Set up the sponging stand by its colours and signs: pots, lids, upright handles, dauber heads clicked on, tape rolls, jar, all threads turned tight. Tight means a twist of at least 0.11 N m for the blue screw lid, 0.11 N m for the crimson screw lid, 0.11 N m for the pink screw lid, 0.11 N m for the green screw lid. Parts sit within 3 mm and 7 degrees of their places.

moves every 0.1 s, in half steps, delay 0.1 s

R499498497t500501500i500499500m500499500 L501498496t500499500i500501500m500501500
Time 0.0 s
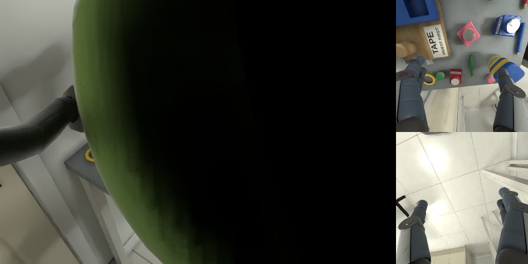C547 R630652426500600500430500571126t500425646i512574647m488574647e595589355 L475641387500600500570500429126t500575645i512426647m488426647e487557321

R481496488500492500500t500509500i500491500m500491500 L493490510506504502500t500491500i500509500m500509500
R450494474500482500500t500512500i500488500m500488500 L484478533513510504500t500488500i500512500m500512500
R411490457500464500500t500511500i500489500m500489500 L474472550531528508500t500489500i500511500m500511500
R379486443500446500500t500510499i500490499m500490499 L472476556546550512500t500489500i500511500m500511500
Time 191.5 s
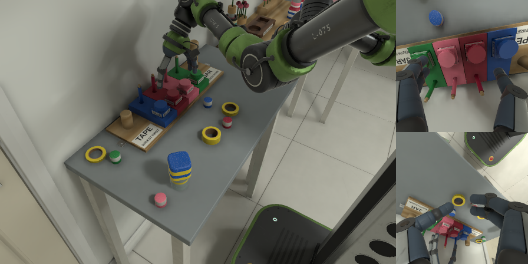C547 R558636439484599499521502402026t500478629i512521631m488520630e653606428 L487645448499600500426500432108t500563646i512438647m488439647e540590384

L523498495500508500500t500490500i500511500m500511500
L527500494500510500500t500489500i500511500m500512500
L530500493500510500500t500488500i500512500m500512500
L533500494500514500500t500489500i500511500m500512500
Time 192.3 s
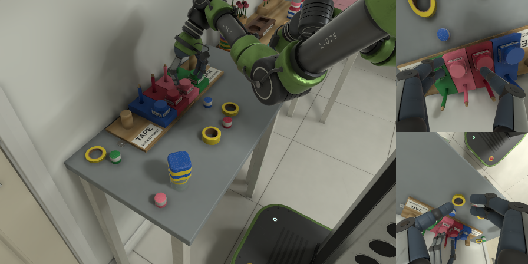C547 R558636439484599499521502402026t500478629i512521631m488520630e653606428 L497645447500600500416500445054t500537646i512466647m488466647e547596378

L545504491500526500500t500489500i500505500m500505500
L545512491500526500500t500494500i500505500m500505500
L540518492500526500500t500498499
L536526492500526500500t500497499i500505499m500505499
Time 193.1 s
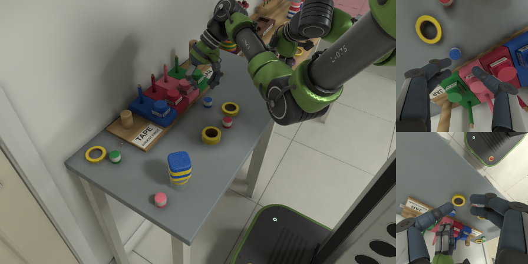C547 R558636439484599499521502402026t500478629i512521631m488520630e653606428 L508652445500600500405500469035t500526645i512473646m488474646e554602369

L516524497502514501500t500502501i500500501
L514522496500510500500t500501500
L514520496500508500500i500500499
L511516497500506500500
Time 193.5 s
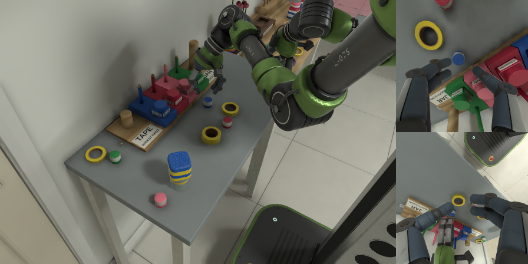C547 R558636439484599499521502402026t500478629i512521631m488520630e653606428 L511656445500600500403500476038t500528646i512473647m488473646e555603367

L509512497
hold
L503504497500502500500
hold
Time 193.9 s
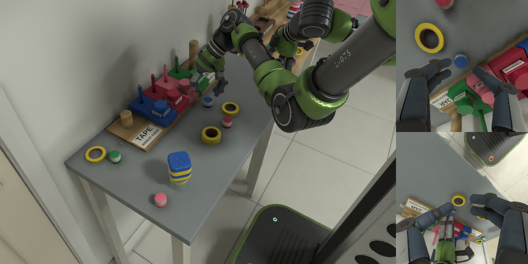C547 R558636439484599499521502402026t500478629i512521631m488520630e653606428 L512658445500600500403500477038t500528646i512473646m488473646e556603367

hold
hold
L503512499
L503528499
L503540499
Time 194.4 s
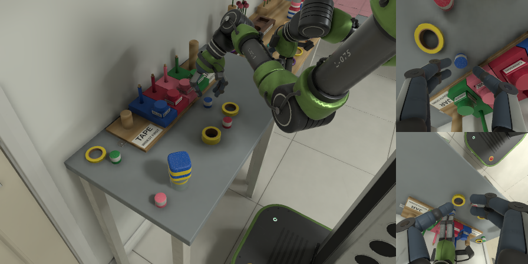C547 R558636439484599499521502402026t500478629i512521631m488520630e653606428 L512659445500600500403500478038t500528646i512473646m488473646e556603367

L501542498
L501538498
L501532498
L501520498
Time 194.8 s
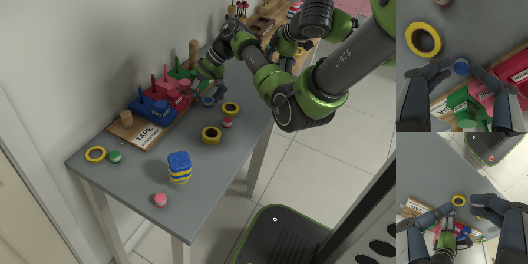C547 R558636439484599499521502402026t500478629i512521631m488520630e653606428 L512666445500600500403500478038t500528646i512473646m488473646e556603367

hold
hold
hold
Lt500496500i500504500m500503500
Lt500495500m500504500
